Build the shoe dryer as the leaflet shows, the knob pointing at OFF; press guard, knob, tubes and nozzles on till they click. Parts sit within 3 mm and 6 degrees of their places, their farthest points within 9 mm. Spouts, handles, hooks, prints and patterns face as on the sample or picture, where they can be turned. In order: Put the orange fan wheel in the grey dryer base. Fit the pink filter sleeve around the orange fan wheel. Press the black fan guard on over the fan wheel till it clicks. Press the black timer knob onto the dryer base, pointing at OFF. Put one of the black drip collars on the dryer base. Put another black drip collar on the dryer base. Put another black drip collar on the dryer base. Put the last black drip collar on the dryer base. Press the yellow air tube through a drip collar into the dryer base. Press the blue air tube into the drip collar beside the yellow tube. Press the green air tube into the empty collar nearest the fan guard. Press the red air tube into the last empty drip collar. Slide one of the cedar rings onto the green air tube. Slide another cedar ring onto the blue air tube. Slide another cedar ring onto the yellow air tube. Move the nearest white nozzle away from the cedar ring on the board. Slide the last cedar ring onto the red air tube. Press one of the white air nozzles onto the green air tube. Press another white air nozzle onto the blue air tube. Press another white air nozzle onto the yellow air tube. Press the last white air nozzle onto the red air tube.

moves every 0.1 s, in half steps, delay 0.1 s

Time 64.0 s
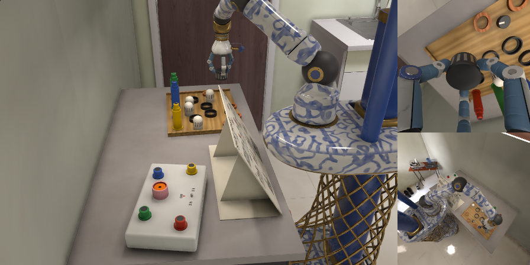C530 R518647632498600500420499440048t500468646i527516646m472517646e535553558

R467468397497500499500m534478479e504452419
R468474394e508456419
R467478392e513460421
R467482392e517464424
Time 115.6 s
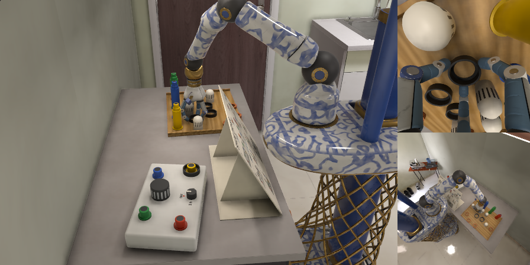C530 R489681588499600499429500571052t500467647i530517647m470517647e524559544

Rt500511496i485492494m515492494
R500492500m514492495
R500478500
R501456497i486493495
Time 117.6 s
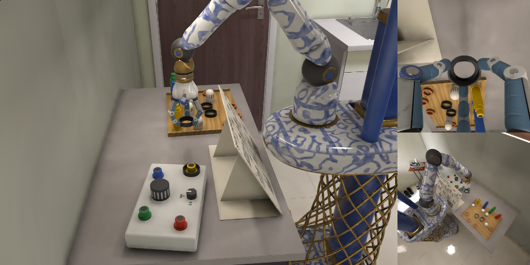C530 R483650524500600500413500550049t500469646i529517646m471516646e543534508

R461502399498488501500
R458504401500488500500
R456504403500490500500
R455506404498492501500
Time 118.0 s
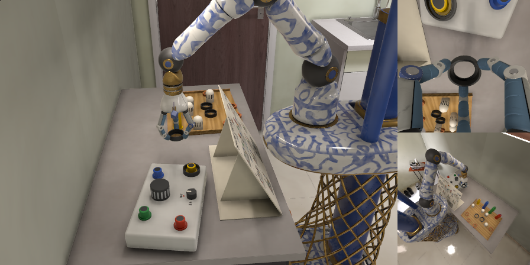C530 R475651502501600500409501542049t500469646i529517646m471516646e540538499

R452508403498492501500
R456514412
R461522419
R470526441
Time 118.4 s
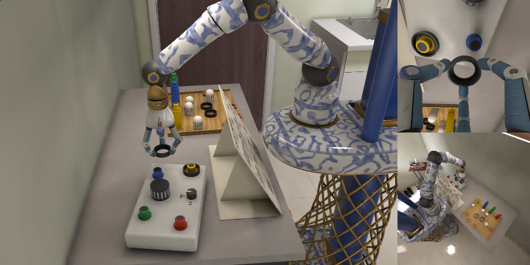C530 R466653482501600499408501538049t500469646i529517646m471516646e535546490

R483526468
R493518488
R498508496
hold
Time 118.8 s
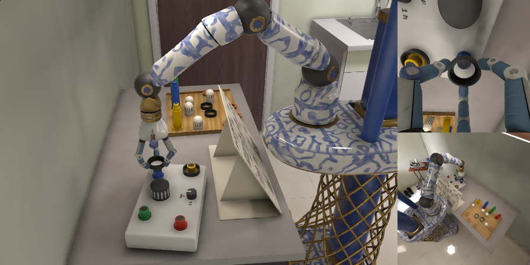C530 R463658476501600499408501538049t500469646i529517646m471516646e531553486

hold
R500500500
hold
R500506500
R502514499
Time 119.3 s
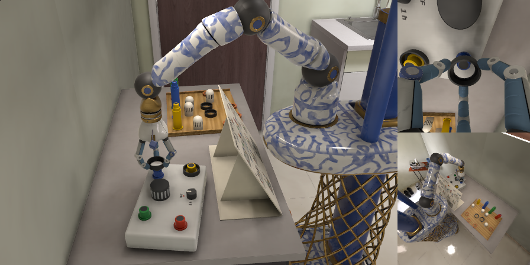C530 R463658476501600499408501538049t500469646i529517646m471516646e531553486

R502520499
R502520499
R501524502
R501530502
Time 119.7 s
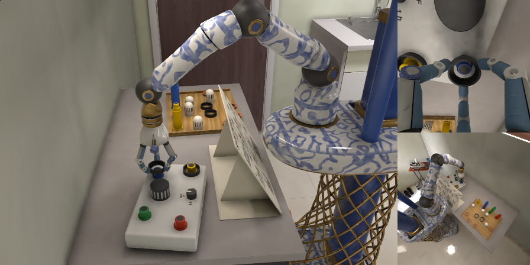C530 R463662476501600499408501538049t500469646i529517646m471516646e530554485

R500530500i487492496m514494495
R500524500501498502500
R500516500
R500506500500500500500
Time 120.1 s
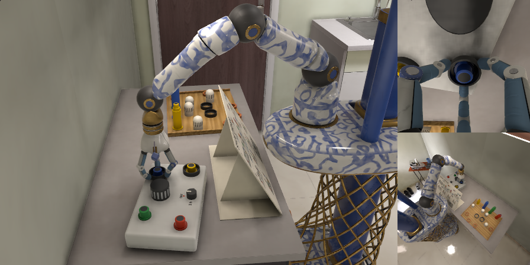C530 R463668476500600499407500538049t500469646i530516646m472517646e528557485

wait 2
Rt500507498i489495497m510494497
Rt500502499i496498499m503498499
Rt500499500i501500500m499500500
Rt500499500i501501500m499501500
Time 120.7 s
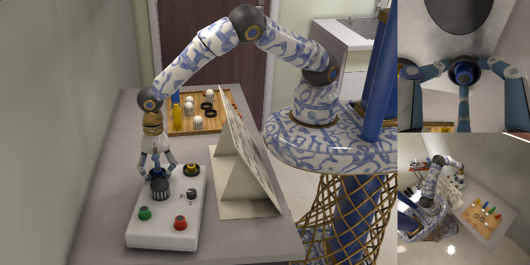C530 R463669476500600499407501538051t500468646i530516646m471517646e528558485

Rt500498500i502501500m499501500
Rt500498500i502501500m498501500
Rt500494500i505503500m495503500
Rt500494500i503503500
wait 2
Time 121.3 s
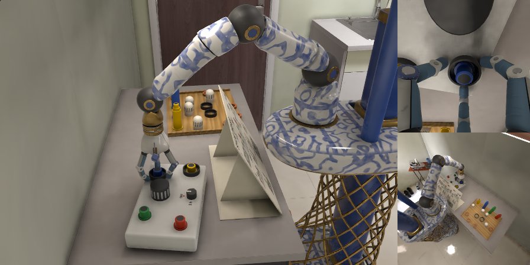C530 R463669476500600499407501538062t500462646i535519647m467520646e528558485

R500498500m499500500
R500484500
R500468500
R502450504
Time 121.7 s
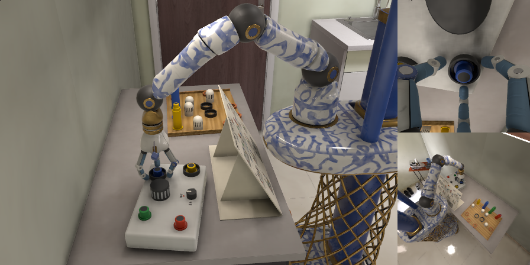C530 R463666476500600499407501538065t500460646i535520647m465520646e529557485

R505440511
R510446535
R517460562500498500500
R525474587500496500500
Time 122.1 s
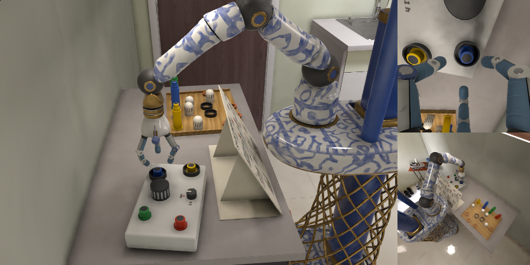C530 R464655481500600499407500538065t500460646i535520647m465520646e533550488

R528486601500496500500e514466540
R529496605501494497500
R529500605501492497500
R530504606502492499500
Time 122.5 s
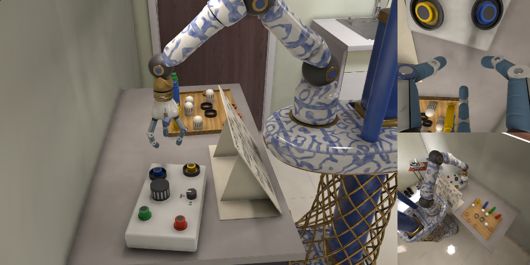C530 R470653502500600499406500534065t500460646i535520647m465520646e536543496

R531506608500492500500
R529508605500490500500
R529510603502490499500
R529512605502492499500
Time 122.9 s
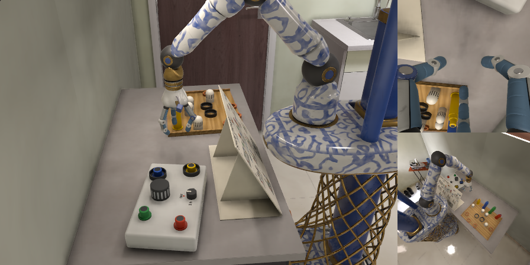C530 R476654524500600499404500527065t500460646i535520647m465520646e536539508

R531514604502492499500
R529514605500492500500
R529514605500490500500
R529514605500490500500
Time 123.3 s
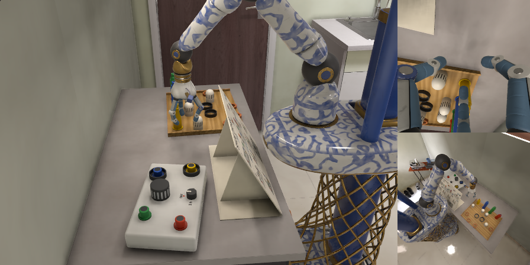C530 R482657547500600499402500521065t500460646i535520647m465520646e536539520

R529514603502492499500
R529516603502492499500
R529518605500492500500
R529516605500492500500
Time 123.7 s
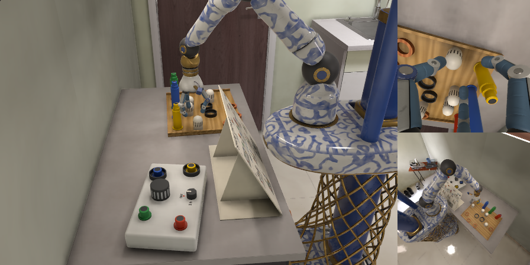C530 R488661569500600499401500515065t500460646i535520647m465520646e535541532

R529516603502490499500e497524555
R529518603503490501500e499528556
R531522604501492502500e501530562
R531522602e504534563
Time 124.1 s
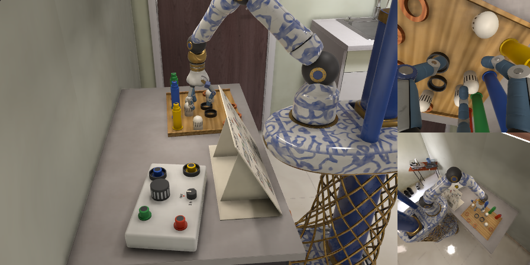C530 R494665591499600499400499508065t500460646i535520647m465520646e535546546

R528522601502496499500e504538563
R526526591
R523528579
R515526554
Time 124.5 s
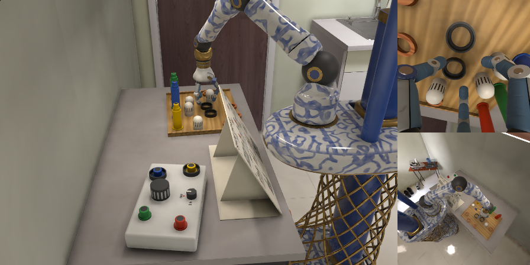C530 R500670612500600499400500505065t500460646i535520647m465520646e536554559

R508520529
R503512512
hold
hold
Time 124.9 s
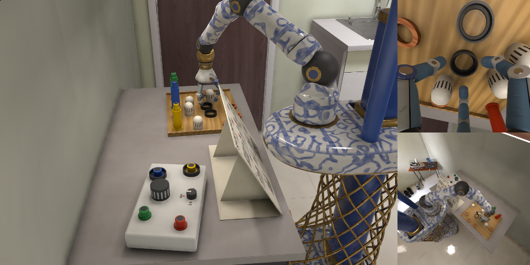C530 R502674618500600499400500505065t500460646i535520647m465520646e536560565

hold
hold
R499508498
R499518498
R500524500
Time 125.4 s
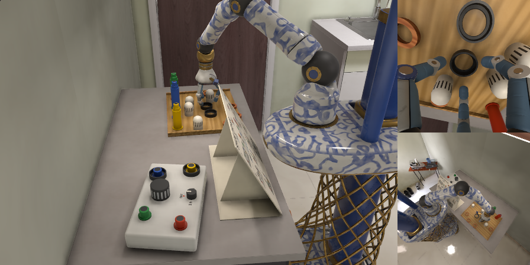C530 R501674618499600499400499506065t500460646i535520647m465520646e536560565

R500524500
R500522500
R500516500
hold
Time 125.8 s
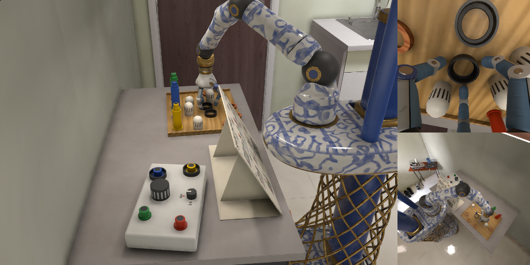C530 R501680617500600499400500506065t500460646i535520647m465520646e535563566

R500502500
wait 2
Rt500502500i498499500m502499500
Rt500504500i496497500m504498500
hold
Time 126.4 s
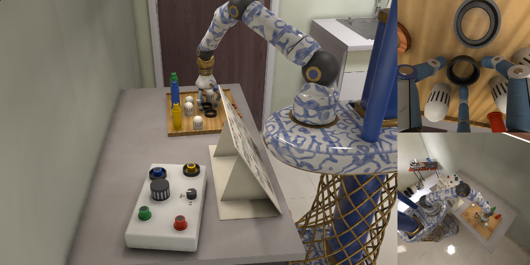C530 R501681617499600499400499506063t500461646i534520647m465520646e534563567

Rt500504500i496497500m504498500
Rt500504500i496498500m504498500
Rt500504500i496498500m504498500
Rt500504500i496498500m504498500
Rt500502500i496498499
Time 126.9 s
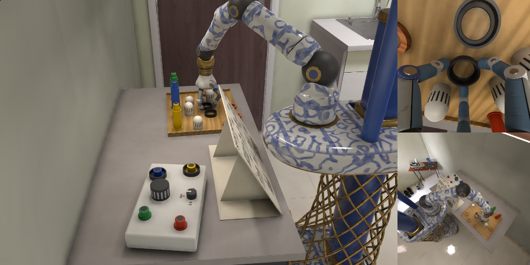C530 R501681617499600499400499506052t500466646i529517647m470518647e535563567

Rt500506498i491495497m508495497
Rt500510497i486492495m513492495
R500498500i486492495m514492495
R499484498t500510497
R498468494m513493496
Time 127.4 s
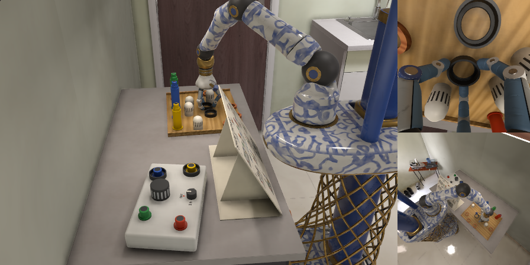C530 R501681617499600499400499506050t500467646i528516646m471517646e535563567

R495448476
R489436453498500501500
R481436428
R479446411
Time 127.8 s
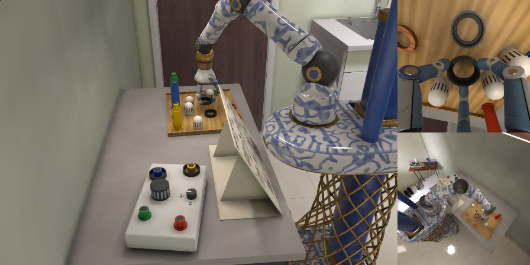C530 R500671612499600499400499506050t500467646i528516646m471517646e536555561

R477456401
R476464398499498498500
R475470396
R472474395500498500500
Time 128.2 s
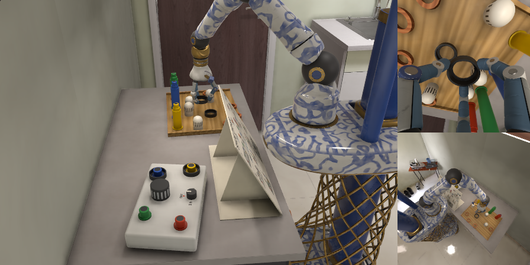C530 R496661592499600499400499505050t500467646i528516646m471517646e538544547

R474478394
R474480394497498499500
R475482396497498499500e504482440
R474484394
